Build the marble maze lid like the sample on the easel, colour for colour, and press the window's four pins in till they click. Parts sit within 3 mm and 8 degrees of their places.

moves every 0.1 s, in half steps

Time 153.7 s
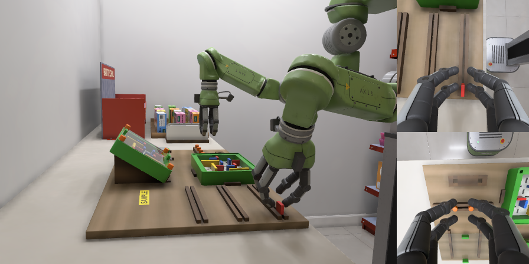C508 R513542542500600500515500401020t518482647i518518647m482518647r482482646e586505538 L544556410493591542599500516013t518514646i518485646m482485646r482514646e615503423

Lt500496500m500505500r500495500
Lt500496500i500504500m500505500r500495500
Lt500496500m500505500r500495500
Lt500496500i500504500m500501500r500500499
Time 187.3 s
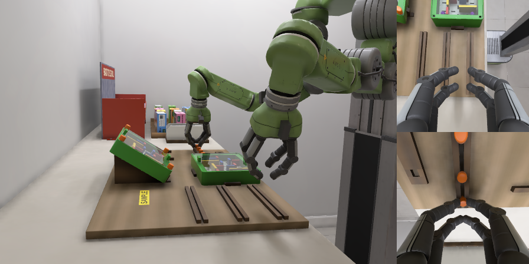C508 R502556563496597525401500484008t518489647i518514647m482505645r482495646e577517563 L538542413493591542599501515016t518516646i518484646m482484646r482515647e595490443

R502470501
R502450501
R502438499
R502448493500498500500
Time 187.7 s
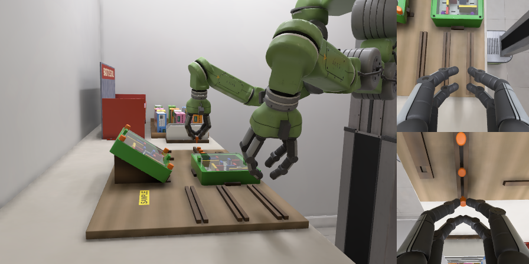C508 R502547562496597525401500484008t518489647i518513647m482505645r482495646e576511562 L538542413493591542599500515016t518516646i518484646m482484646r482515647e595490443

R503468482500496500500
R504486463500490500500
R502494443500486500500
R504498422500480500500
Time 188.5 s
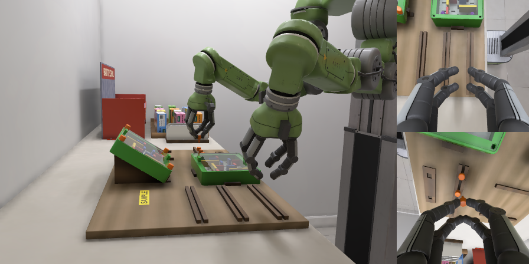C508 R503543530489596524409500457008t518489647i518513647m482505645r482495646e574508551 L538542413493591542599500515016t518516646i518484646m482484646r482515647e595490443

R505498377498468501500
R506498379498466501500
R506498379498466499500
R504498380498468501500
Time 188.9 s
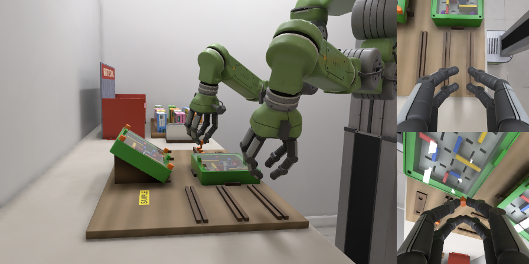C508 R504543503484596521423501436008t518489647i518513647m482505645r482495646e570506538 L538542413493591542599500515016t518516646i518484646m482484646r482515647e595490443

R504498380496468501500
R504498378496466501500
R503498382498468501500
R504498394498470501500
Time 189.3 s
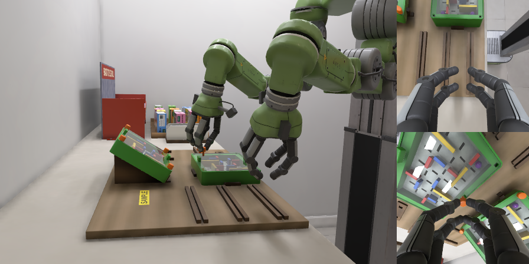C508 R505543479480596517438501422008t518489647i518513647m482505645r482495646e566501522 L538542413493591542599501515016t518516646i518484646m482484646r482515647e595490443

R502496408496474501500
R502498429496480501500
R502500449496484501500
R502506470496490501500
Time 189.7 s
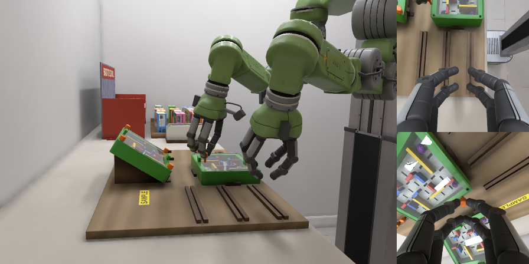C508 R505543459477597513454501411008t518489647i518513647m482505645r482495646e565495513 L538542413493591542599501515016t518516646i518484646m482484646r482515647e595490443

R500510485498494501500
R499512496
R501510502
hold
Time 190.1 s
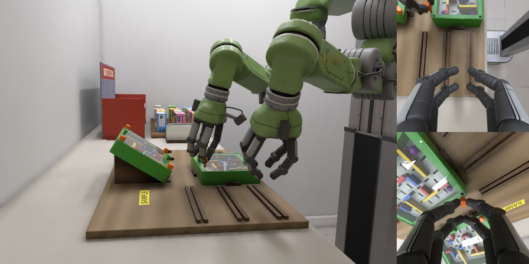C508 R505545456477597512456500410008t518489647i518513647m482505645r482495646e565495511 L538542413493591542599500515016t518516646i518484646m482484646r482515647e595490443

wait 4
Re503462503
Re503462503
Re503462503
Re503462503
Re503462503
Re503462503
Re503462503
Re503462503
Re503462503
Re503462503
Re503462503
hold
hold
R505500503
hold
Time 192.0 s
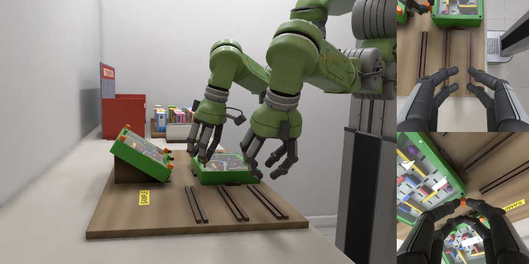C508 R505546456477597512456500410008t518489647i518513647m482505645r482495646e565495512 L538542413493591542599500515016t518516646i518484646m482484646r482515647e595490443

R505502503
R503504503
R503506503
R501506504
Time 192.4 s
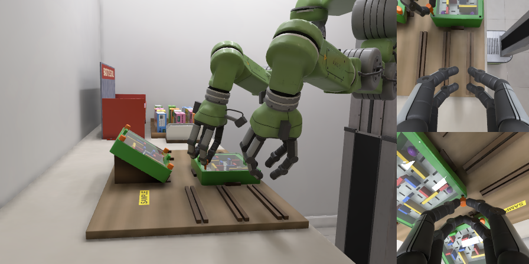C508 R505547456477597512456500410008t518489647i518513647m482505645r482495646e565496512 L538542413493591542599501515016t518516646i518484646m482484646r482515647e595490443

R503506503
R503504503
R503504503
R503506503
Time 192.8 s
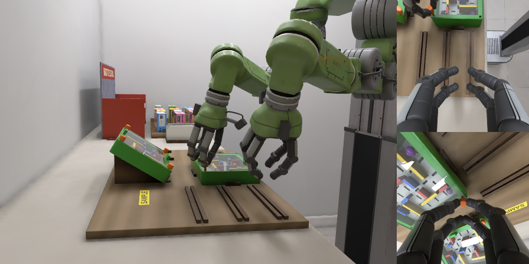C508 R505548456477597511456500410008t518489647i518513647m482505645r482495646e565496512 L538542413493591542599501515016t518516646i518484646m482484646r482515647e595490443

R502510506
R502512506
R502512506
R502512506
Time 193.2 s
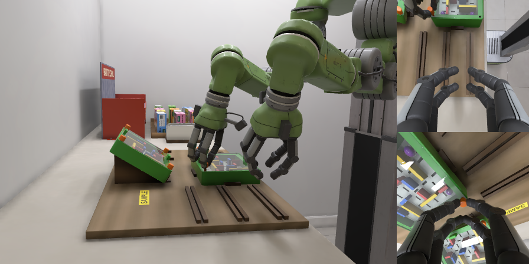C508 R506549457477597511456500410008t518489647i518513647m482505645r482495646e565497512 L538542413493591542599501515016t518516646i518484646m482484646r482515647e595490443

R502510506
hold
hold
Rt500525486i500462475m500469478r500531478
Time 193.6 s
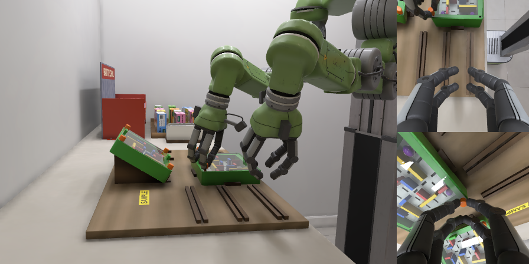C508 R505549457477597511456500410008t518489647i518513647m482505645r482495646e565497512 L538542413493591542599501515016t518516646i518484646m482484646r482515647e595490443

R504508505t500531481i500455467m500462470r500538470
R504510505i500454466m500462469r500539469
R504512505t500532480
R502514508m500462470
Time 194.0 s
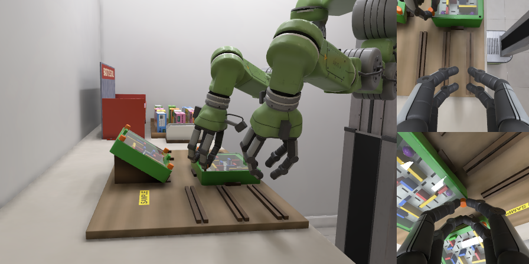C508 R506550457477597511456500410007t518490646i518512646m482505645r482496645e565497512 L538542413493591542599501515016t518516646i518484646m482484646r482515647e595490443

R502518508
R502522508
R502526508
R502530508
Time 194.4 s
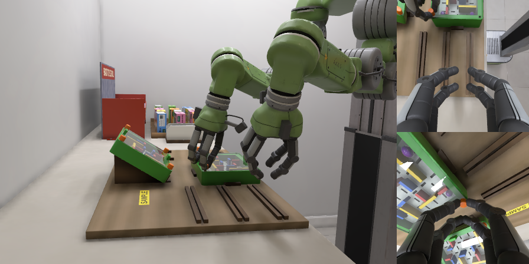C508 R506550457477597510456499410007t518490646i518513646m482505645r482496645e565497512 L538542413493591542599501515016t518516646i518484646m482484646r482515647e595490443

R503532510t501532479i500455468
R502532508
R502534508
hold
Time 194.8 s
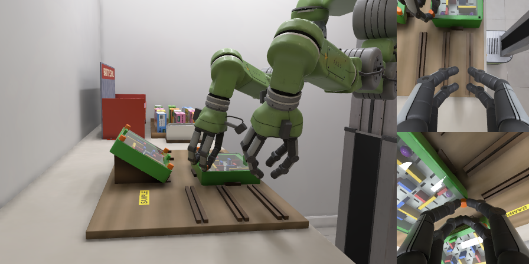C508 R506551457477597510456499410007t518491645i518513646m482505645r482496645e565497512 L538542413493591542599501515016t518516646i518484646m482484646r482515647e595490443

hold
R504526507
R504520505
R503512503
R502506501t500524487i500463479m500469480r500531479
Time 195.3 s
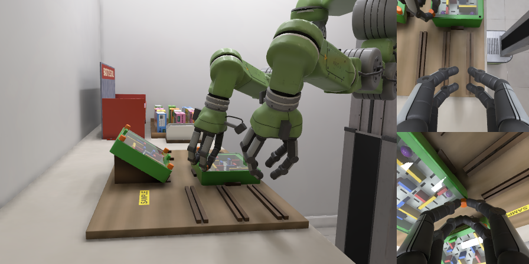C508 R505551457477597511456500410007t518491645i518513646m482505645r482496645e565497512 L538542413493591542599501515016t518516646i518484646m482484646r482515647e595490443

R502504501t500509497i500486495m500488495r500512495
R504502501t500500499i500500501m500501500r500499500
Rt500499500i500501500
R503502503t500499499i500502499m500501499r500499499
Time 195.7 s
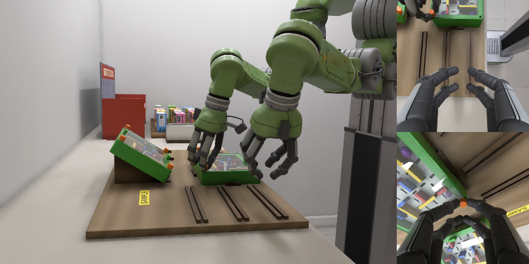C508 R506551456477597511456500410011t518488646i518514647m482507646r482493646e565497512 L538542413493591542599500515016t518516646i518484646m482484646r482515647e595490443

R503492503t500499499i500502499m500501499r500499499
R503482503
R501472502t500493500i500506500m500510501r500490501
R502472506t500493501i500504500m500510501r500489501
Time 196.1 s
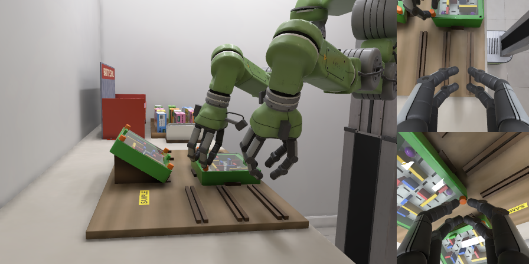C508 R506548456477597511456500410015t518486645i518517646m482509645r482491645e565496512 L538542413493591542599500515016t518516646i518484646m482484646r482515647e595490443

R503482512500504500500t500495501m500510501r500490501
R502494522500506500500
R501498539500510500500t500500501
R501500560500516500500
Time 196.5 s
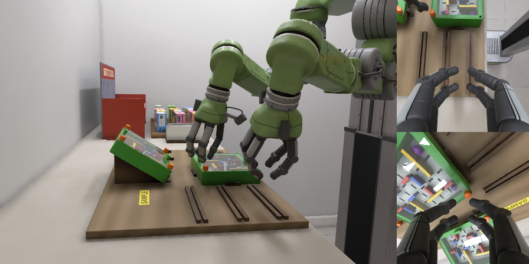C508 R506546461477597512452500412023t518481646i518520646m482519646r482481646e566498514 L538542413493591542599500515016t518516646i518484646m482484646r482515647e595490443

R501500581500524500500r500499500
R502500598500530500500
R502500612500534500500
R501500623502536499500
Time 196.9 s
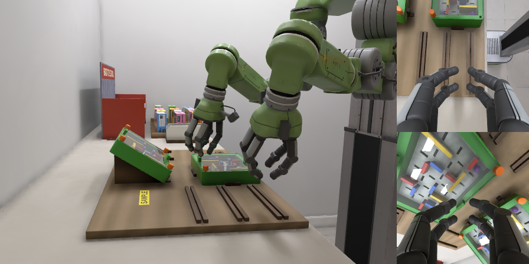C508 R506546481480597516435499424023t518481647i518520646m482519646r482481646e568506526 L538542413493591542599500515016t518516646i518484646m482484646r482515647e595490443

R500500625502536499500
R500500625502536499500
R498500628502538499500
R498500628502538499500
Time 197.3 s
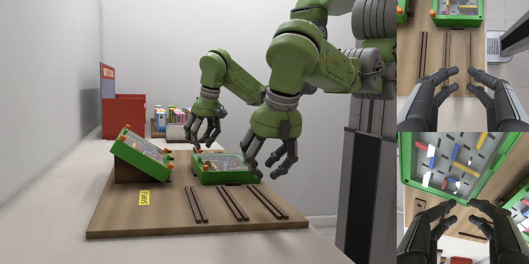C508 R505546508485597520417499445023t518481647i518520646m482519646r482481646e572511541 L538542413493591542599500515016t518516646i518484646m482484646r482515647e595490443

R498500628504538499500
R498500628503536497500
R498500620501534498500
R498502607502532499500
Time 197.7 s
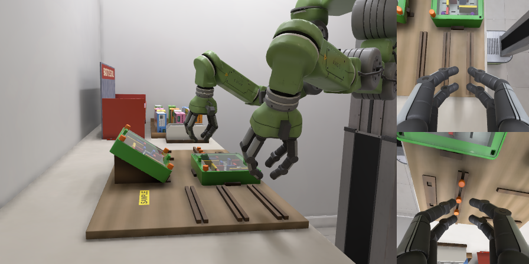C508 R505546535492597523405500468023t518481647i518520646m482519646r482481646e574512553 L538542413493591542599501515016t518516646i518484646m482484646r482515647e595490443

R499506588502526499500
R501510568502518499500
R501520546502512501500
R502530527502508499500
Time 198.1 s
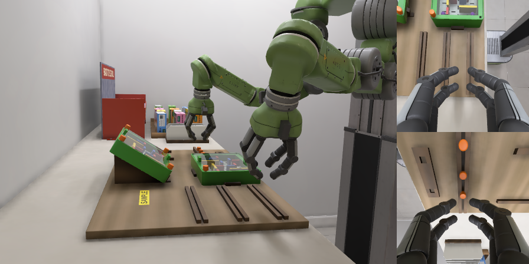C508 R504548549495597525402500482023t518481647i518520646m482519646r482481646e576514558 L538542413493591542599501515016t518516646i518484646m482484646r482515647e595490443

R500526513500504500500
R501516504
R502508501
hold
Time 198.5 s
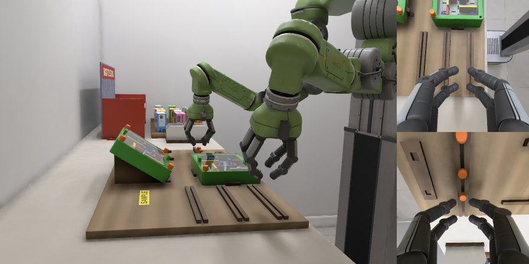C508 R504553551496597525401500485023t518481647i518520646m482519646r482481646e576517559 L538542413493591542599500515016t518516646i518484646m482484646r482515647e595490443

hold
hold
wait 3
R501502502
R500508500
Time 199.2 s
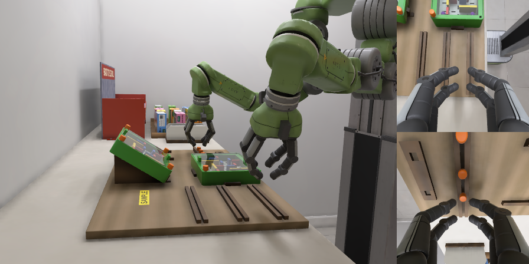C508 R504553551496597525401500485023t518481647i518520646m482519646r482481646e576517559 L538542413493591542599501515016t518516646i518484646m482484646r482515647e595490443

R500512500
R501512502e500504500
R501510502e501498502
R502508501t500503500i500497500m500498500r500502500e501498502
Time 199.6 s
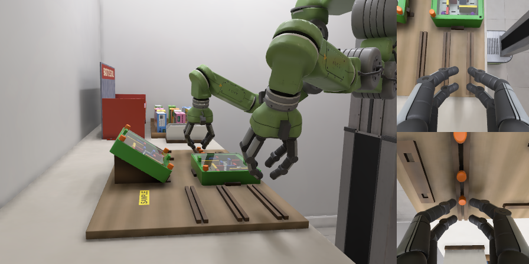C508 R504556551496597525401500485023t518481647i518520646m482519646r482481646e576518559 L538542413493591542599500515016t518516646i518484646m482484646r482515647e595490443

Rt500506500i500495500m500496500r500504500e498500501
hold
Rt500506500i500495500m500496500r500504500
Rt500506500i500495500m500496500r500504500
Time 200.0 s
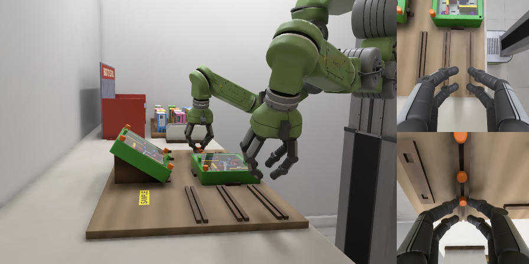C508 R504556551496597525401500485012t518487647i518515647m482515646r482485646e576518559 L538542413493591542599500515016t518516646i518484646m482484646r482515647e595490443

Rt500501499i500495500m500496500r500504500
Rt500500499i500500499m500496500r500504500
Ri500500499m500496500r500504500
Rm500496500r500504500
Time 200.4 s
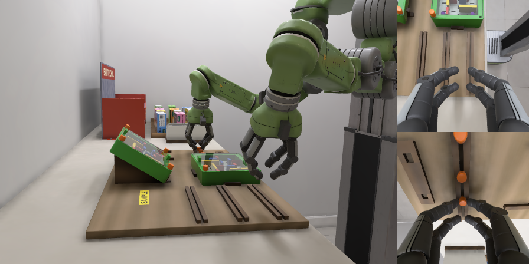C508 R504556551496597525401500485013t518486647i518515647m482510646r482489646e576518559 L538542413493591542599500515016t518516646i518484646m482484646r482515647e595490443

Rm500496500r500504500
Rm500496500r500505500
Rm500496500r500505500
Rt500503499i500496499m500497499r500503499
Rt500509496i500487495m500489494r500511494
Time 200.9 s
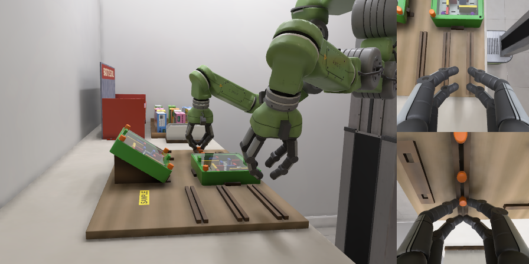C508 R504556551496597525401500485013t518487647i518515647m482507647r482493647e576518559 L538542413493591542599501515016t518516646i518484646m482484646r482515647e595490443

Rt500510496i500486494m500488493r500512493
Rt500507497i500489496m500491495r500509495
Rt500508497i500489496m500491496r500509496
Rm500490496r500510496
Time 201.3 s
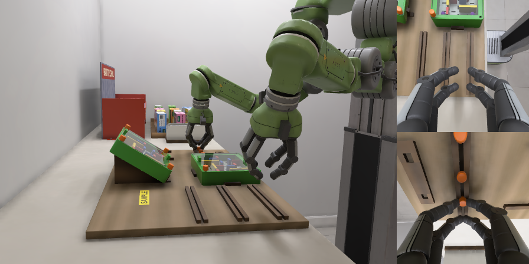C508 R504556551496597525401500485010t518488646i518513646m482506645r482494645e576518559 L538542413493591542599500515016t518516646i518484646m482484646r482515647e595490443

R501498502t500509497i500488496
R501486502i500488495m500489495r500511495
R501472504t500509496i500487495
R503452503t500510496m500488494r500512494
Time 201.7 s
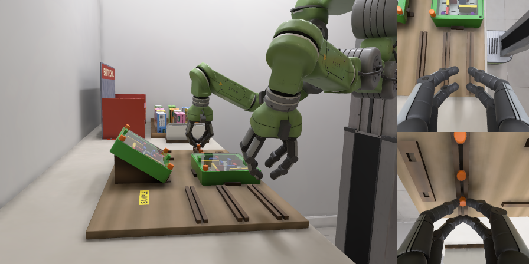C508 R504553551496597525401500485009t518488646i518513646m482506646r482494646e576517559 L538542413493591542599500515016t518516646i518484646m482484646r482515647e595490443

R504438501500498500500i500486494
R506448492m500487494r500513494
R509468483500496500500i500485494
R517486466500490500500t500511495m500486493r500514493
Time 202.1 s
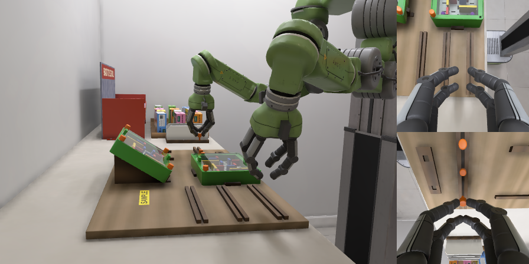C508 R505543549495597525401500483009t518488646i518513646m482506645r482494646e576509558 L538542413493591542599500515016t518516646i518484646m482484646r482515647e595490443

R524496447500486500500i500484493
R532498426500482500500m500485493
R540500409500476500500t500512495i500483493r500515492
R546498395500472500500m500485492
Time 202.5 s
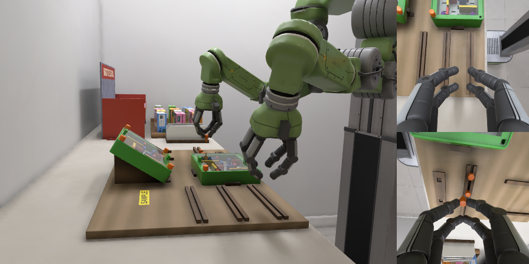C508 R510542536492597525404499472009t518488646i518513646m482505645r482494646e580508554 L538542413493591542599500515016t518516646i518484646m482484646r482515647e595490443

R548500388499472498500t500514494i500480491m500482491r500518490
R550500387499472498500t500515493i500478489m500480489r500520489
R549498385498470499500t500516492i500476488m500479488r500521488
R549498385498470501500
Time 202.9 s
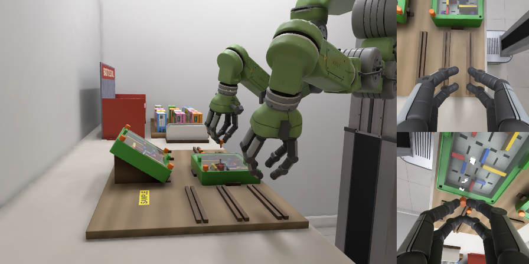C508 R522543508487596523414500449008t518489646i518513646m482505645r482495645e582506545 L538542413493591542599500515016t518516646i518484646m482484646r482515647e595490443

R550498387498470501500
R550498387498470499500
R546498388498470499500
R544498395498472501500
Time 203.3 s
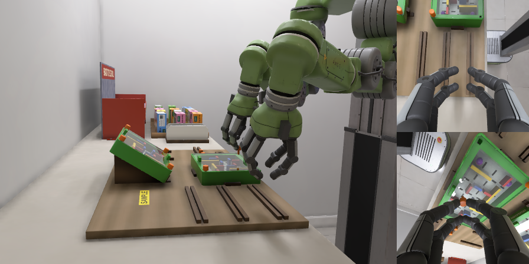C508 R532542482482596520428501431008t518489646i518513646m482505645r482495645e583506532 L538542413493591542599501515016t518516646i518484646m482484646r482515647e595490443

R540498409498476501500
R531498428498480499500
R522500448498484499500
R515506466496490501500
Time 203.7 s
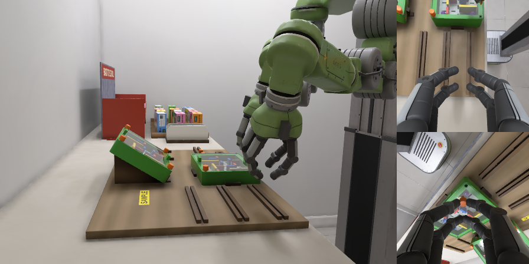C508 R539543465480596517439501421008t518489646i518513646m482505645r482495645e584505522 L538542413493591542599501515016t518516646i518484646m482484646r482515647e595490443

R509510483496494501500
R503512495
R501508502
R501504504
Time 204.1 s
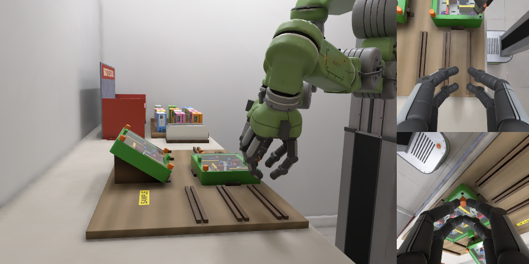C508 R540545462479597515441500419008t518489646i518513646m482505645r482495645e584507520 L538542413493591542599501515016t518516646i518484646m482484646r482515647e595490443

hold
Re504456505
Re504454505
Re504454505
Re504454505
Re504454505
Re504454505
Re504454505
Re504454505
Re504454505
Re504454505
Re504454505
Re504454505
Re504454505
Re504454505
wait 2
R502498501
R504500501
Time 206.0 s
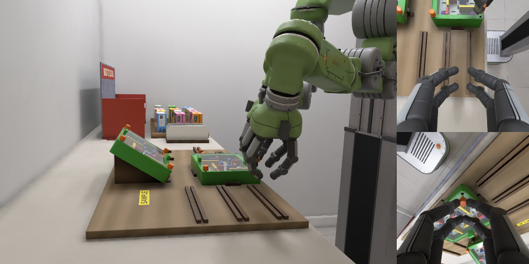C508 R540546463479597515441500419008t518489646i518513646m482505645r482495645e584507521 L538542413493591542599500515016t518516646i518484646m482484646r482515647e595490443

R504502501
R503504503e500494500 Le498502499
R503506503
R503506503
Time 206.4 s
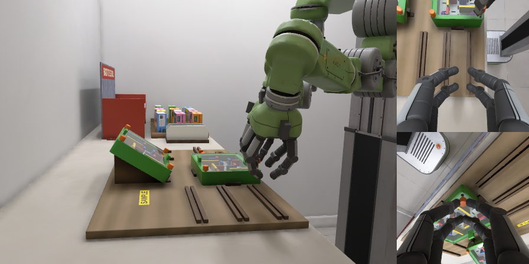C508 R540547462479597515441500419008t518489646i518513646m482505645r482495645e585507521 L538542413493591542599501515016t518516646i518484646m482484646r482515647e595490443

R503506503
R501504502
R501506502
R501506504
